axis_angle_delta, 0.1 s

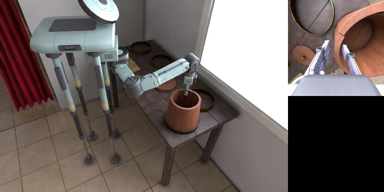R 663 -224 205, 4 7 -100, -32 -94 -8, 36. Base. Camera 293 -1200 1103, 7 72 -69, 100 -8 1

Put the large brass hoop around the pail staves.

stay
